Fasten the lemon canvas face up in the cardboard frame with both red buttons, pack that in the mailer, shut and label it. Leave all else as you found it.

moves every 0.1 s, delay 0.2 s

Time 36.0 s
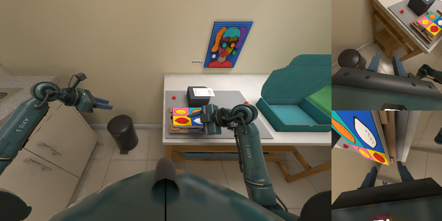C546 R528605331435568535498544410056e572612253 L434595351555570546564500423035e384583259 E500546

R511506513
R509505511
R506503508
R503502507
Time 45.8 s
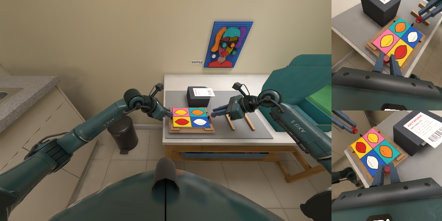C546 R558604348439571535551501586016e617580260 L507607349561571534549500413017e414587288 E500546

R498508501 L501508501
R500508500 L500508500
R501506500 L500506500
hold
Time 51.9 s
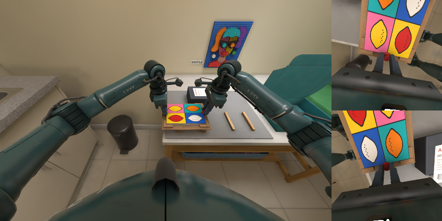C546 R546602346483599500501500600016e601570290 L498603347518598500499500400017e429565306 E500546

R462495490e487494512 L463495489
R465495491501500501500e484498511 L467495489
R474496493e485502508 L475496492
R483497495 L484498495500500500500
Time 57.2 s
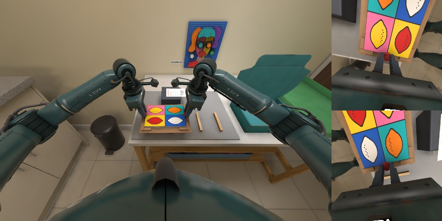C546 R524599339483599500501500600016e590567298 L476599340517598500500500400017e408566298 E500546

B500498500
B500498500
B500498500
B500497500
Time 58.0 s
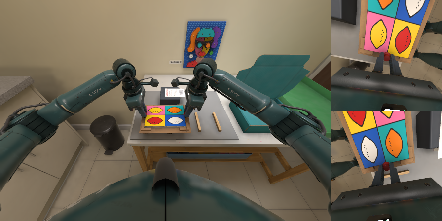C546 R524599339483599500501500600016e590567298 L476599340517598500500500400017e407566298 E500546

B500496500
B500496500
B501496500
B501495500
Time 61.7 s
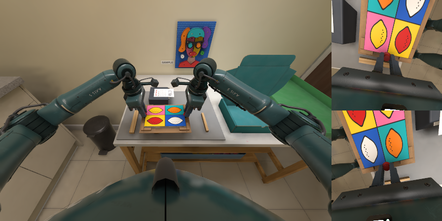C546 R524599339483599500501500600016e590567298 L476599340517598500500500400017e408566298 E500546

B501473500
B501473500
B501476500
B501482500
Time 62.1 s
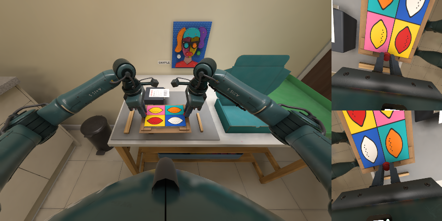C546 R524599339483599500501500600016e590567298 L475599340517598500500500400017e408566298 E500546

B500491500
hold
B500500500
B500499500
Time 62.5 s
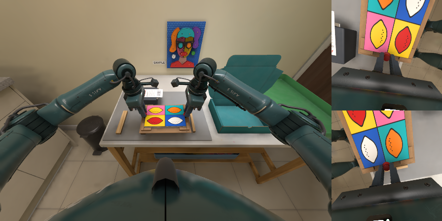C546 R523599339483599500501500600016e590567298 L475599340517599500500500400017e407566298 E500546

B500497500
B500495500
B501494500
B501494500
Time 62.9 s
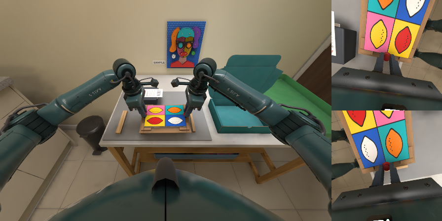C546 R524599339483599500501500600016e590567298 L476599340517598500500500400017e408566298 E500546

B500493500
B500492500
B500491500
B500491500
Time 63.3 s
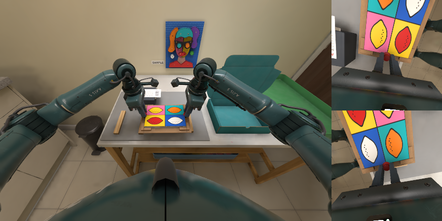C546 R524599339483599500501500600016e590567298 L476600340517598500500500400017e408566298 E500546

B500490500
B501490500
B501489500
B500489500
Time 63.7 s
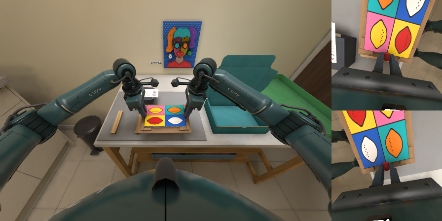C546 R524599339483599500501500600016e590567298 L476599340517598500500500400017e408566298 E500546

B500489500
B500490500
B501490500
B501489500
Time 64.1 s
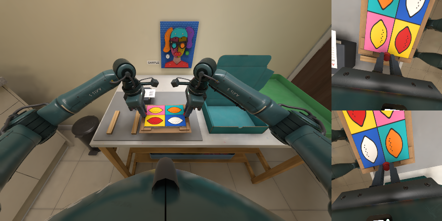C546 R524599339483599500501500600016e590567298 L476599340517598500500500400017e408566298 E500546

B500489500
B500490499
B500491499
B500491500
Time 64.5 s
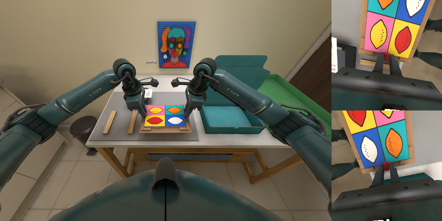C546 R524599339483599500501500600016e590567298 L475599340517599500500500400017e408566298 E500546

B500492501
B501493500
B501494500
B500494500
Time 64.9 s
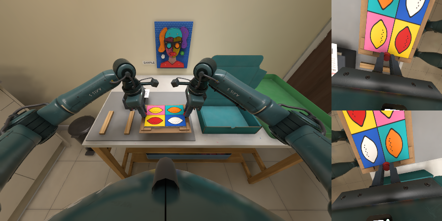C546 R524599339483599500501500600016e590567298 L475599340517599500500500400017e408566298 E500546

B500495500
B500496500
B500497500
hold
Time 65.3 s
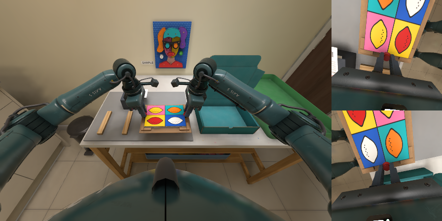C546 R524599339483599500501500600016e590567298 L476599340517598500500500400017e408566298 E500546

hold
hold
B500499500
hold
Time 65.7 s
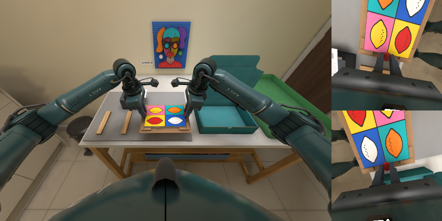C546 R524599339483599500501500600016e590567298 L476599340517599500500500400017e408566298 E500546

B500498500
hold
B500498500
B500498500
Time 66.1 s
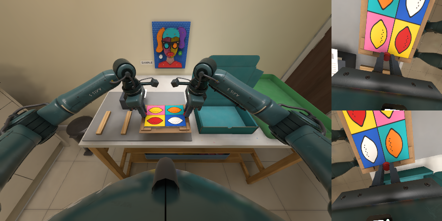C546 R524599339483599500501500600016e590567298 L476599340517598500500500400017e408566298 E500546

B500497500
B500497500
B500497500
B500496500
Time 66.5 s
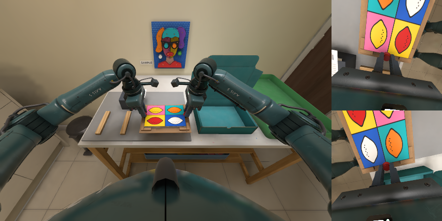C546 R524599339483599500501500600016e590567298 L476599340517598500500500400017e408566298 E500546

B500496500
B500496500
B501496500
B501495500
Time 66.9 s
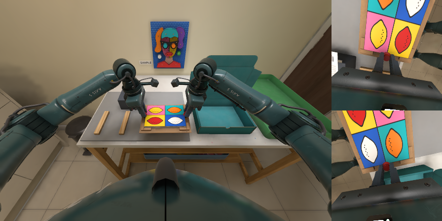C546 R524599339483599500501500600016e590567298 L476599340517598500500500400017e408566298 E500546

B500495500
B500495500
B500495500
B500495500
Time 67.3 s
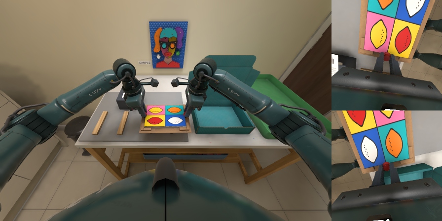C546 R524599339483599500501500600016e590567298 L476600340517598500500500400017e408566298 E500546

B500495500
B500494500
B500494500
B500494500
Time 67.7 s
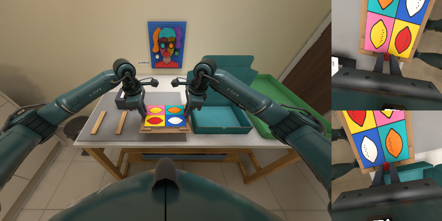C546 R524599339483599500501500600016e590567298 L476599340517598500500500400017e408566298 E500546

B500495500
B501495500
B501495500
B500494500
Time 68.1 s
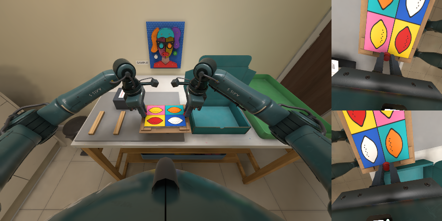C546 R524599339483599500501500600016e590567298 L476599340517598500500500400017e408566298 E500546

B500494500
B500495500
B500495500
B500495500
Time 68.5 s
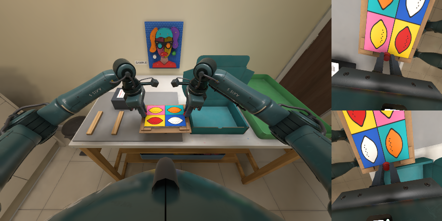C546 R524599339483599500501500600016e590567298 L476599340517598500500500400017e408566298 E500546

B500495500
B500496500
B500496500
B500496500
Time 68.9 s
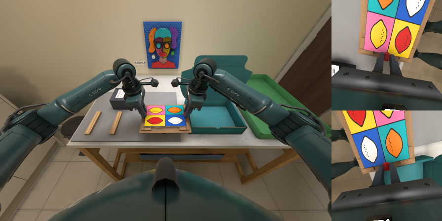C546 R524599339483599500501500600016e590567298 L476599340517599500500500400017e408566298 E500546

B500496500
B500497500
B500497500
B501497500
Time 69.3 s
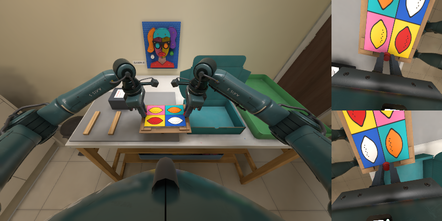C546 R524599339483599500501500600016e590567298 L476599340517599500500500400017e408566298 E500546

hold
B500498500
hold
B500498500
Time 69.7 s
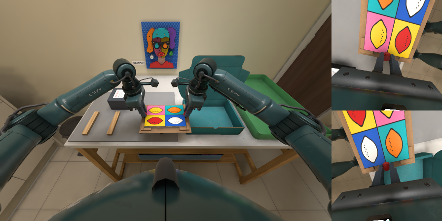C546 R524599339483599500501500600016e590567298 L475599340517599500500500400017e408566298 E500546

hold
hold
hold
B500495500
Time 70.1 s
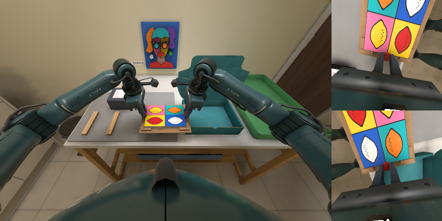C546 R524599339483599500501500600016e590567298 L476599340517599500500500400017e408566298 E500546

B500487500
B501479500
B501473499
B501471499
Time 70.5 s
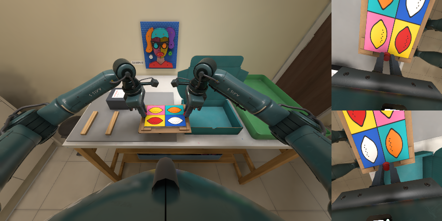C546 R524599339483599500501500600016e591567298 L476600340518598500500500400017e408566298 E500546

B501472500
B501476500
B500483500
B500492500
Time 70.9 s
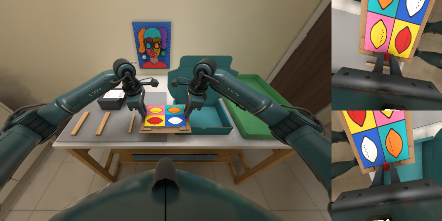C546 R524599339483599500501500600016e592567298 L475599340517599500500500400017e409566298 E500546

hold
B500500500
B500499500
B500497500
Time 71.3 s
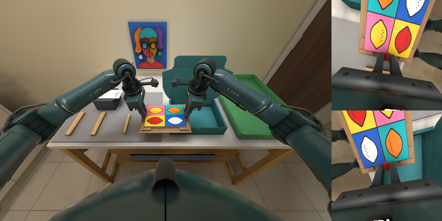C546 R524599339483599500501500600016e590567298 L476599340517599500500500400017e408566298 E500546

B500495500
B500494500
B500493500
B501493500
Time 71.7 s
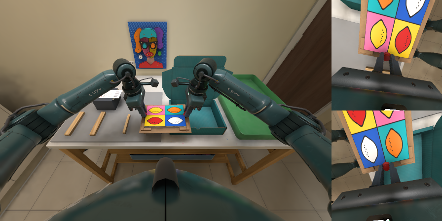C546 R524599339483599500501500600016e590567298 L476599340517598500500500400017e408566298 E500546

B501492500
B500492500
B500491500
B500490500
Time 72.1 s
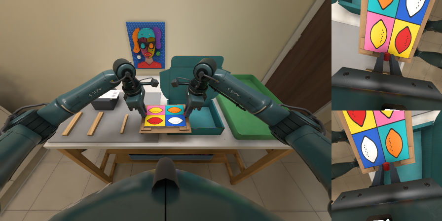C546 R524599339483599500501500600016e590567298 L476599340517598500500500400017e408566298 E500546

B500489500
B500489500
B501490500
B501490500
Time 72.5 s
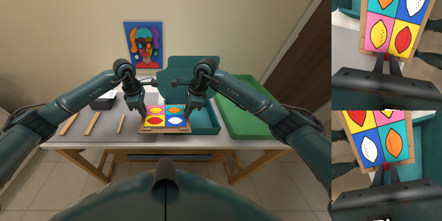C546 R524599339483599500501500600016e590567298 L476600340517598500500500400017e408566298 E500546

B500489500
B500489500
B500489500
B501490500
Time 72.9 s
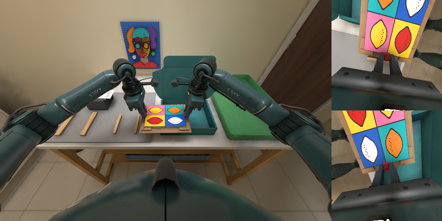C546 R524599339483599500501500600016e590567298 L476600340517598500500500400017e408566298 E500546

B501490500
B500491500
B500491500
B500492500
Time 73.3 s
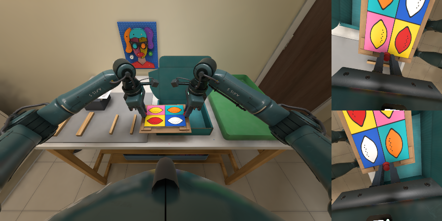C546 R524599339483599500501500600016e590567298 L476599340517598500500500400017e408566298 E500546

B500492500
B500493500
B500494500
B501496500
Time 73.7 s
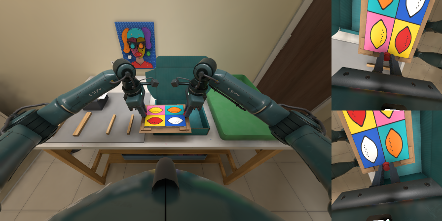C546 R524599339483599500501500600016e590567298 L476600340517598500500500400017e408566298 E500546

B501497500
B500497500
hold
hold
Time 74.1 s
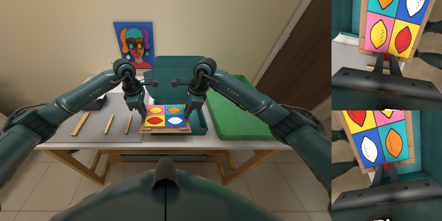C546 R524599339483599500501500600016e590567298 L476599340517599500500500400017e408566298 E500546

hold
hold
B500499500
B500498500
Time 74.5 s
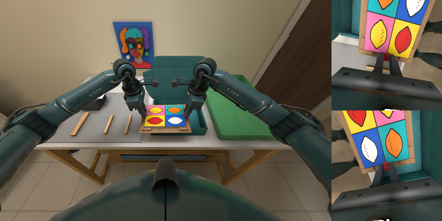C546 R524599339483599500501500600016e590567298 L476599340517598500500500400017e408566298 E500546

B500498500
B500498500
B500497500
B500497500
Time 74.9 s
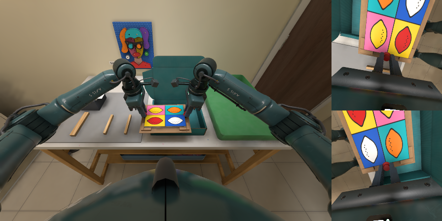C546 R524599339483599500501500600016e590567298 L476599340517599500500500400017e408566298 E500546

B500497500
B500497500
B501496500
B501496500
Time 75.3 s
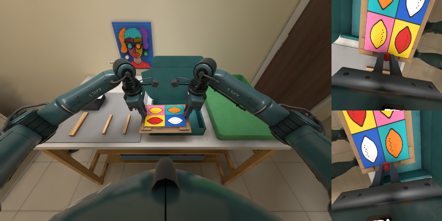C546 R524599339483599500501500600016e590567298 L475599340517599500500500400017e408566298 E500546

B500496500
B500496500
B500495500
B500495500
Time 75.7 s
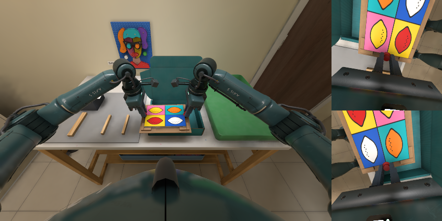C546 R524599339483599500501500600016e590567298 L476600340517599500500500400017e408566298 E500546

B500495500
B500495500
B500494500
B500494500
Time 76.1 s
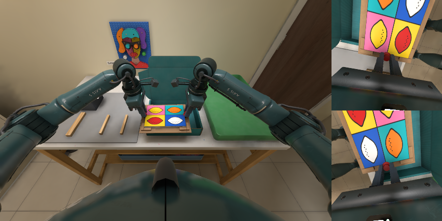C546 R524599339483599500501500600016e590567298 L476599340517599500500500400017e408566298 E500546

B500494500
B500495500
B501495500
B501495500
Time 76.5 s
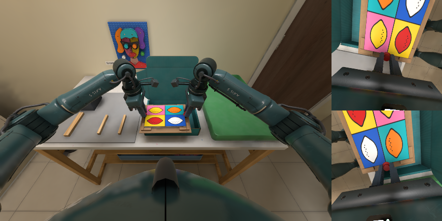C546 R524599339483599500501500600016e590567298 L476599340517599500500500400017e408566298 E500546

B500494500
B500494500
B500495500
B500495500
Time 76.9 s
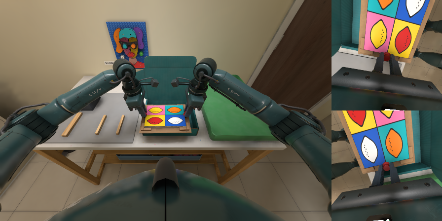C546 R524599339483599500501500600016e590567298 L476600340517598500500500400017e408566298 E500546

B500495500
B500495500
B500495500
B500496500
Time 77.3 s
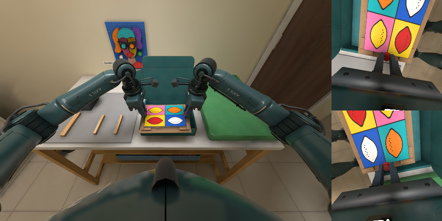C546 R524599339483599500501500600016e590567298 L476599340517598500500500400017e408566298 E500546

B500496500
B500496500
B500496500
B501497500
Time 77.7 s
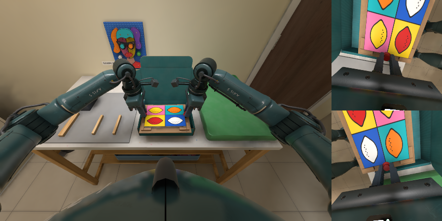C546 R524599339483599500501500600016e590567298 L476599340517598500500500400017e408566298 E500546

B501497500
hold
B500498500
hold
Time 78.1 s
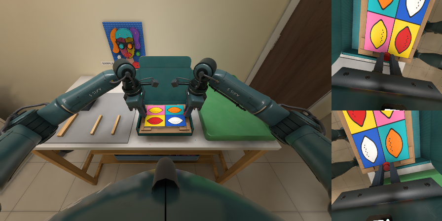C546 R524599339483599500501500600016e590567298 L476599340517598500500500400017e408566298 E500546

B500498500
hold
hold
hold
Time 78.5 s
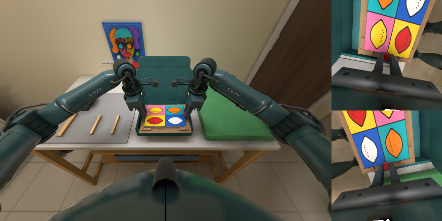C546 R524599339483599500501500600016e590567298 L476599340517598500500500400017e408566298 E500546

hold
hold
R500500508 L501500508
R499500516 L500500516
